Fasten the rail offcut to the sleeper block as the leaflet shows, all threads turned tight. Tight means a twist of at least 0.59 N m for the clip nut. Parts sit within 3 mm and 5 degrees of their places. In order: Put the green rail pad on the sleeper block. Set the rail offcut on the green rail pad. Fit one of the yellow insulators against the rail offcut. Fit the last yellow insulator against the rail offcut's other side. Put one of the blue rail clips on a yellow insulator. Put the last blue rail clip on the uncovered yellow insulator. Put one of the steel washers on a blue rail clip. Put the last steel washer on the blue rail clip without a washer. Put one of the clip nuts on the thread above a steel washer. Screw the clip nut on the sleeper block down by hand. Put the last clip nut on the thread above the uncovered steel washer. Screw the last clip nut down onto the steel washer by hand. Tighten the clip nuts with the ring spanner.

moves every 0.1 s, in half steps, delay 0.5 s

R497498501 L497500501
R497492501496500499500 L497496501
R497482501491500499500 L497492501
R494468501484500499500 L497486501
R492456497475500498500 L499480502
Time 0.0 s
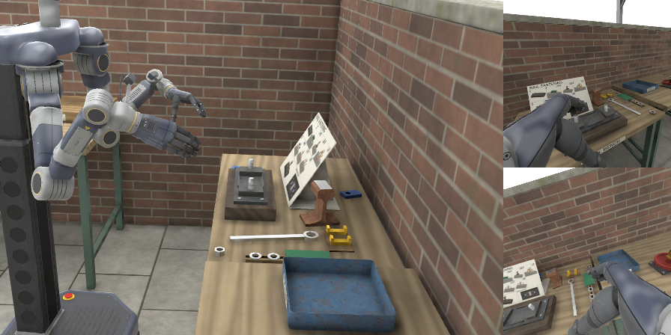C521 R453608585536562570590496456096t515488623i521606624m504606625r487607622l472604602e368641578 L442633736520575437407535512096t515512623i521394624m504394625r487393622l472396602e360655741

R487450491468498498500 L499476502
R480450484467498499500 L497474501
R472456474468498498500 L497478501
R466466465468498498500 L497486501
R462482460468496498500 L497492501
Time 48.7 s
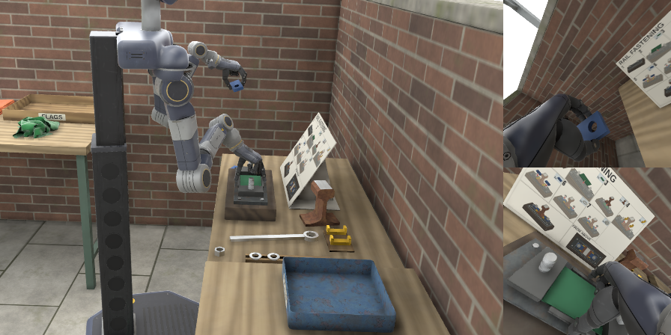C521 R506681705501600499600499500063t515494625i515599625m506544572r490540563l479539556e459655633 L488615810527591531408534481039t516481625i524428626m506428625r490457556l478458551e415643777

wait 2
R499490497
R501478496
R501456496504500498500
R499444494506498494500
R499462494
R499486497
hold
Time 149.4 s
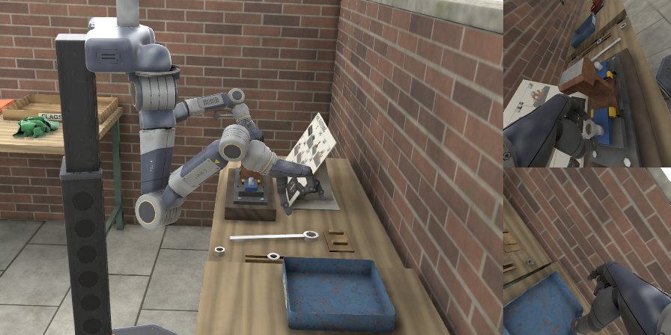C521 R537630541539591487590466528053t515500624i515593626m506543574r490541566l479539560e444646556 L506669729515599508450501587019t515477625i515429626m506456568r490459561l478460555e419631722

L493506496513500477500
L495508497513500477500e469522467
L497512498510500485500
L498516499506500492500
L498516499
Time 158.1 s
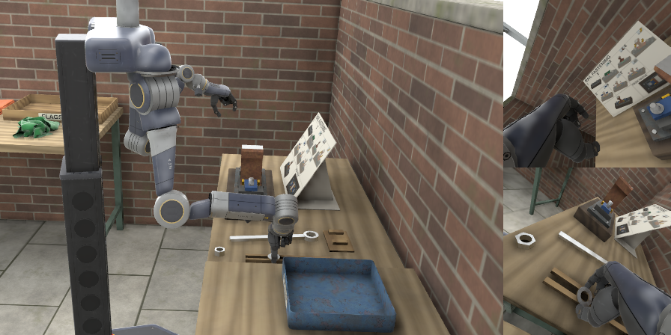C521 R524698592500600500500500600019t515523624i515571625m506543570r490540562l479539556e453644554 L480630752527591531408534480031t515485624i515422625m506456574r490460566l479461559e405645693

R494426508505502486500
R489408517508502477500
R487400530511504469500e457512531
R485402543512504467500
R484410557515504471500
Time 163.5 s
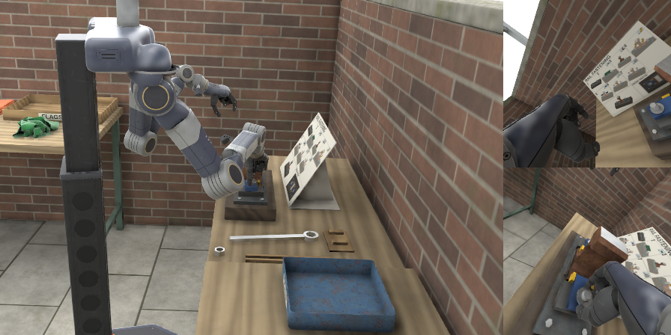C521 R506673680499600502517499599019t515522625i515570625m506543568r490541561l478540555e484633579 L480630753527591531408534480031t515485624i515422625m506456574r490460566l479461559e405645693

Rt500502500i500497500
Rt500500501i500499500
Rt500498500i500501500
Rt500497500i500503500
Rt500496499i500504500
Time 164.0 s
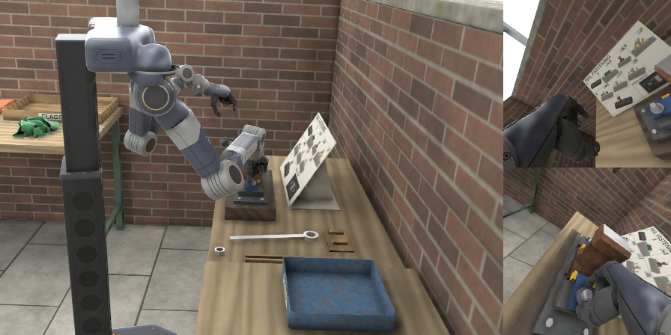C521 R506675680499600502517499599019t515522625i515570625m506543568r490541561l478540555e484633579 L480630753527591531408534480031t515485624i515422625m506456574r490460566l479461559e405646693

Rt500494500i500507500m500500502r500500501l500500501
Rt500496500i500507500m500500503r500500502l500500502
Rm500500504r500499503
Ri500501500m500500503r500499503l500500502
Rm500500502
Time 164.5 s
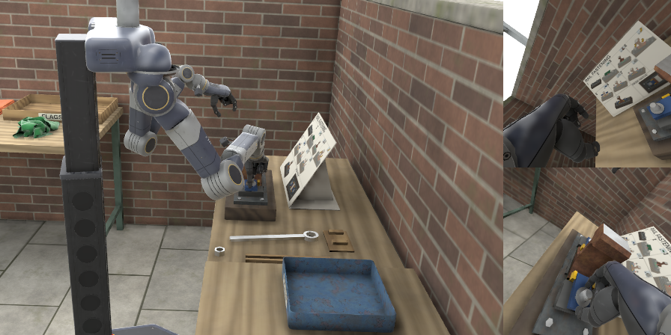C521 R506675680499600502517499599023t515519625i515572626m506543568r490541561l478540555e484633579 L480630753527591531408534480031t515485624i515422625m506456574r490460566l479461559e405646693

Ri500499500m500500502r500500502
Rl501499502
hold
hold
R498490499 L502482494t500498500i500502500
R498478496501500498500 L508460488497500501500t501491499i501509499m500500498r500499499l500500499
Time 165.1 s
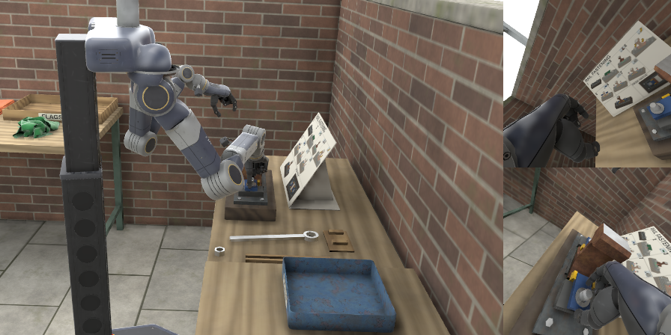C521 R506675680499600502517499599031t514515625i515579626m506543574r491540565l478540558e484633579 L480630753527591531408534480031t515485624i515422625m506456574r490460566l479461559e405646693

R499458494502502497500 L519438479494502501500t500497500i500503500m500500499r499500500l500500501
R499438490506506494500 L531424468494504501500t501490499i501509499m500500498r500500498l500500499
R501424481511510491500 L542426451494504501500t500503501i500496501m500500501r500500501l500500501
R501422469515512488500 L549434439494504498500t500504500e532456577
R505424453519516486500 L551446428493506496500e539462557
R507428442520518485500 L551456421494506494500t500502500i499498500e545470540
R510434432522520486500 L548466414493506493500
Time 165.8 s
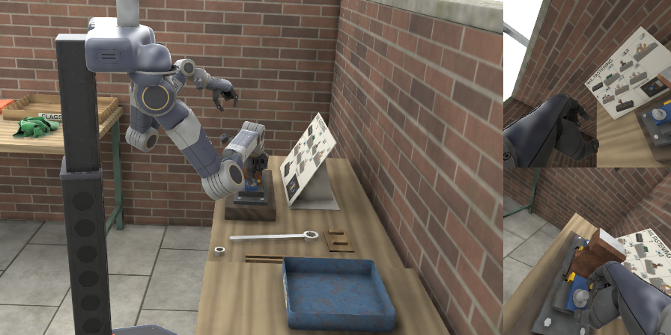C521 R506670680500600502517498598031t514515625i515579626m506543574r491540566l479539560e485633578 L482622750527592529408533480023t515480624i516427625m506456573r490460565l479461559e405642703

R512440421522520486500 L543474411493506493500
R515448414518520488500 L538482408492504490500
R515456409514520490500e412526480 L533488404492504490500
R517464407510520492500 L527494403491506492500
R518468409505518496500 L521500401490506493500
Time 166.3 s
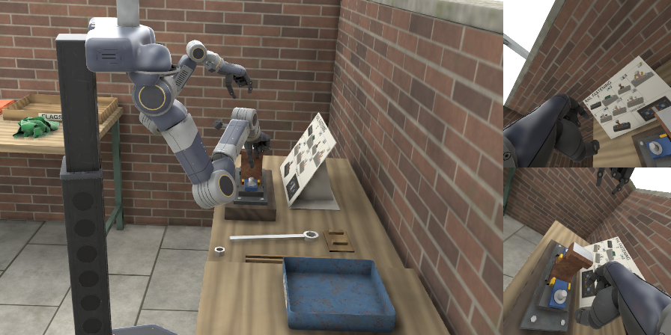C521 R508649671514598517529480594031t514515625i515579626m506543574r491540566l479539560e477638570 L496606733530593522408534482028t515483624i515424626m506456574r490460566l479461560e415632722

R519472407500520500500 L517506400491506496500e540500484
R519476404497520501500 L512512400489506498500e539498481
R519480404497520501500 L508516399489506498500
R519484404496522499500 L502520400488506499500
R519486404496522499500 L495524400490506501500
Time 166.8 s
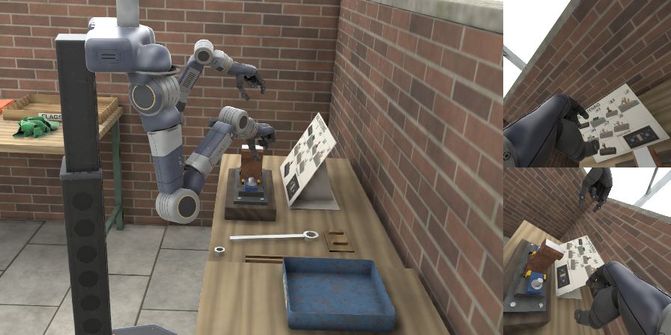C521 R513635648529592528543461581031t514515625i515579626m506543574r491540566l479539560e453646563 L507602708538592514410540484028t515483624i515423626m506456574r490460566l479461560e429630722

R519488404496520499500 L491526402490506501500
R519488404496520499500 L487532405490506501500e515514464
R519490404493522500500 L483536407490506501500e505516465
R520494405493522500500 L481540410489506502500e498520460
R522494404494522498500 L478544411491506503500e494522459
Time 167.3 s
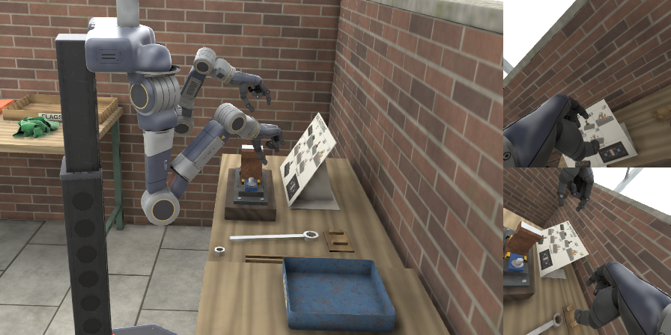C521 R519628621534592521558462572031t514515625i515579626m506543574r491540566l479539560e443648566 L510605679540591502410540484028t515483624i515423626m506456574r490460566l479461560e440631714

R519496404494522501500 L474548413492506502500e487522462
R519498404492522502500 L472550416492506502500
R520502405492522502500 L470554422491506503500
R520502405492522502500e511492466 L469558424492506504500
R520504405493522500500 L467562427493506507500
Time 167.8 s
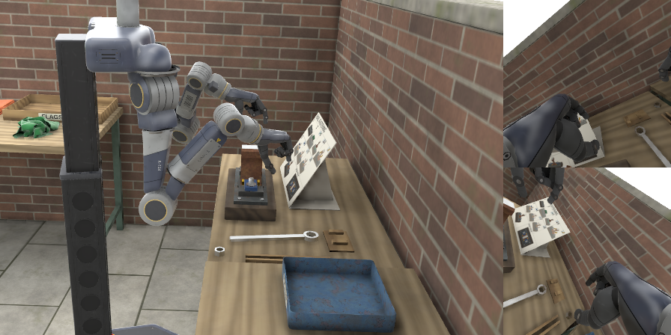C521 R526626591538592508573465559031t514515625i515579626m506543574r491540566l479539560e443647564 L506616650539592490408537486028t515483624i515423626m506456574r490460566l479461560e443636701

R520508405496522499500 L468566430492506509500e474514478
R518512409499520497500 L469570436492506512500e476512482
R517516415499520494500 L468574440494506513500e475510483
R512516436501516496500 L468578447495506514500e471510485
R507512461501510496500 L470582451494506516500e470510487
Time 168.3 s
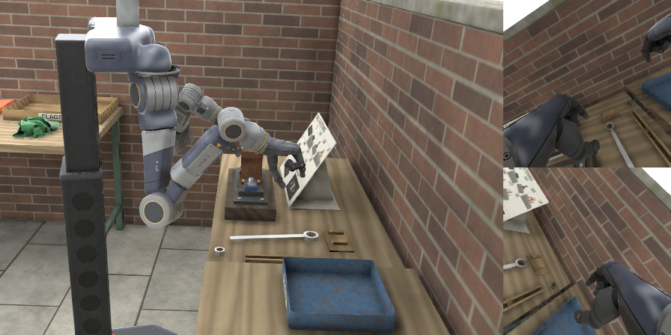C521 R532626567537593496583469546031t514515625i515579626m506543574r491540566l479539560e446646558 L500630629536592482407534488028t515483624i515423626m506456574r490460566l479461560e437641693

R502506482 L473586458493506514500e467508492
R499502494 L476588464493506514500e466506497
L480592472492506516500e473504501
L483594479492506516500e486502510
L490588486491506513500e499498516
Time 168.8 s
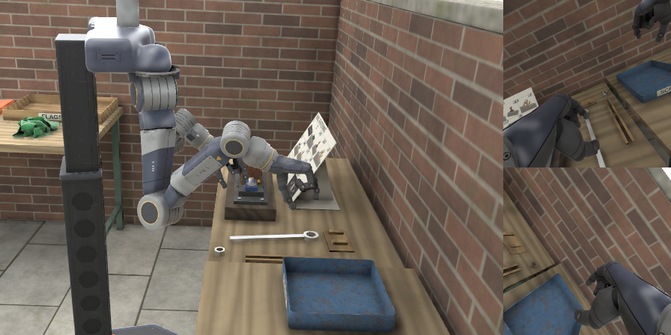C521 R537630542538592488590467530031t514515625i515579626m506543574r491540566l479539560e445646555 L491650611524594475403523491028t515483624i515423626m506456574r490460566l479461560e430645688

L493578493492506512500
L497554498493504510500
L497528501
L497510501
L497502501
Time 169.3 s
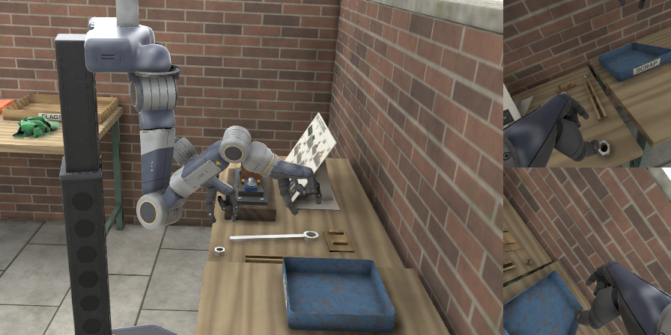C521 R538631540539591487590466529031t514515625i515579626m506543574r491540566l479539560e445646556 L484679600507594467400506497028t515483624i515423626m506456574r490460566l479461560e423646688

L497500501499500502500
hold
hold
hold
hold
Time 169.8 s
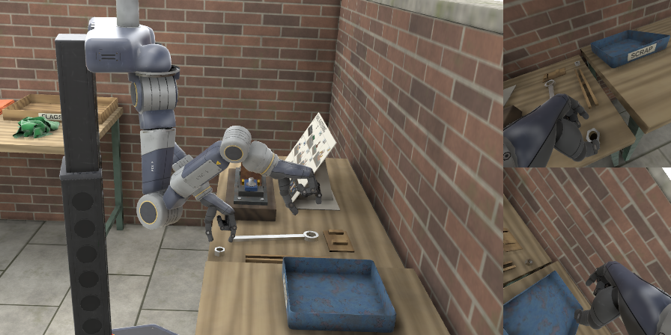C521 R538631540539591487590466529031t514515625i515579626m506543574r491540566l479539560e445646556 L484689599501593463400500499028t515483624i515423626m506456574r490460566l479461560e423646690

hold
hold
R497498505 L498500503
hold
hold
R496498502
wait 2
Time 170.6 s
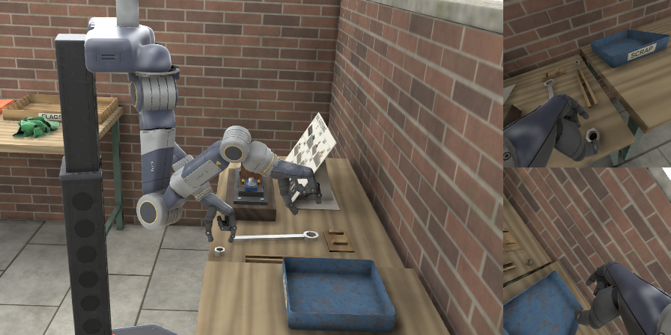C521 R538631540539591487590466529031t514515625i515579626m506543574r491540566l479539560e445646556 L484689599500593463400500499028t515483624i515423626m506456574r490460566l479461560e423646690

L497504501
L496514502
L496524502499502497500
L496532502
L497530501
L497526501
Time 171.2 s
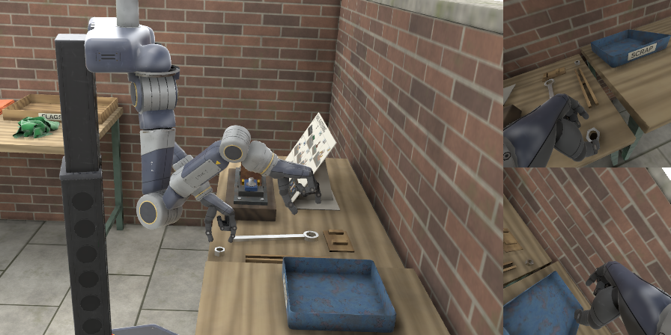C521 R537631540539591487590466529031t514515625i515579626m506543574r491540566l479539560e444646556 L484689600500593463400500499028t515483624i515423626m506456574r490460566l479461560e423646690

L497518501
L499508502
L499502502
hold
hold
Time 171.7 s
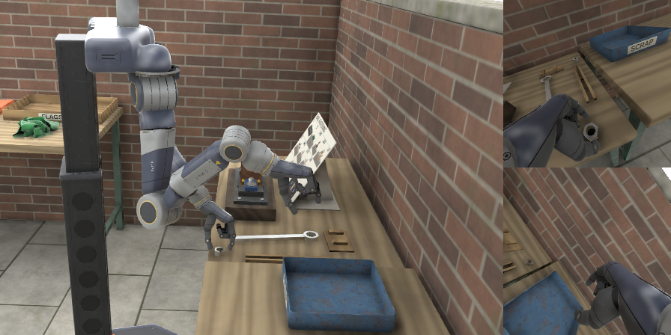C521 R537631540539591487590466529031t514515625i515579626m506543574r491540566l479539560e444646556 L483698600501593463400501500028t515483624i515423626m506456574r490460566l479461560e423646691

Lt500496500i500504500
Lt500494500i500506500
Li500506500
Lt500495500i500506500
Lt500496500i500506500
Lt500496500i500506500
Lt500495500
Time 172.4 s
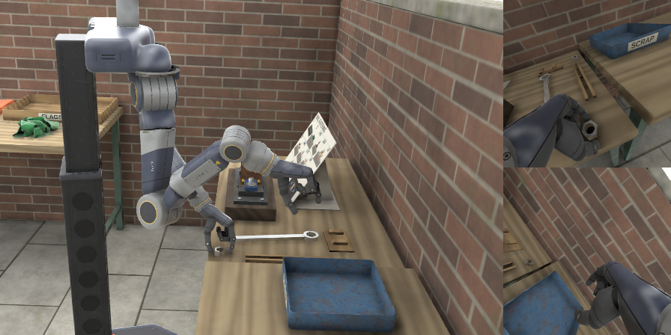C521 R537631540539591487590466529031t514515625i515579626m506543574r491540566l479539560e444646556 L483699600501593463400501500027t515482624i515424626m506456574r490460566l479461560e423646691

Lt500496499i501505499r500500499l500500499
Lt500492498i501509497m500500498r500500497l500500498
Lt501489497i502513496m500500497l501500497
Li501512497m500500497r500500497
Lt501487497m500500497r500500497l501499497
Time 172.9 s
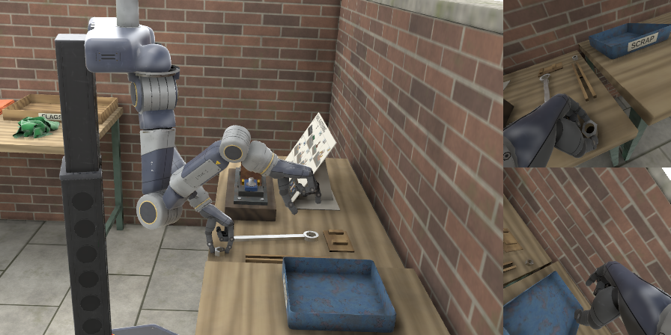C521 R537631540539591487590466529031t514515625i515579626m506543574r491540566l479539560e444646556 L483699600501593463400501500015t515475625i515433626m506456574r490460566l479461560e423646691

Lm500500497r500500497
Li502512497m500500497r500500497l500500498
Lm500500497r500500497l500500498
hold
L497500501m500500497r500499497l500499498e528492512
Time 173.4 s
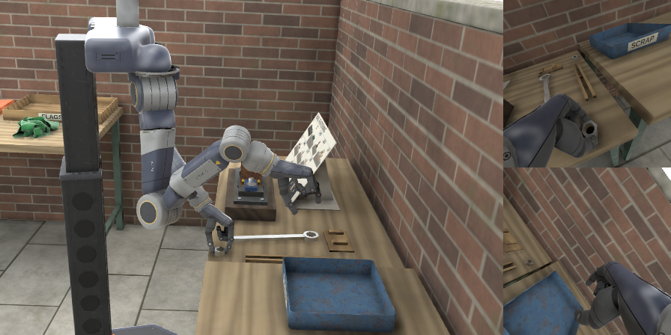C521 R537631540539591487590466529031t514515625i515579626m506543574r491540566l479539560e444646556 L483699600501593463400501500014t515474624i515434625m506456571r490460563l479461557e423646691

Le560482521
Lm500500497l500499498e576476523
Lm500499498r499499499e580470518
Le579466512
Le577462504
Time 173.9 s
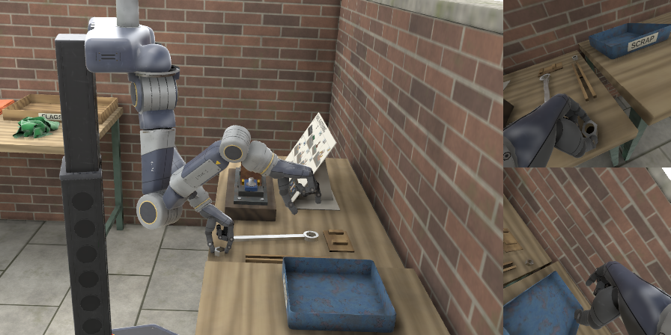C521 R537631540539591487590466529031t514515625i515579626m506543574r491540566l479539560e444646556 L483699600501593462400501499014t515474624i515434626m506456567r491460559l479460553e423646691

Lr500498499l500499500e576458498
Le575456493
Le572454486
Le548466486
hold
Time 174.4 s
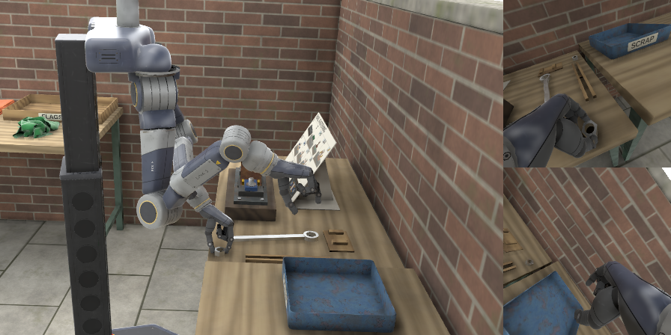C521 R538631540539591487590466529031t514515625i515579626m506543574r491540566l479539560e444646556 L483699600501593462400501499014t515474624i515434626m506455563r490458556l478459551e442639695

hold
hold
L499492502
L499482502
L499466502
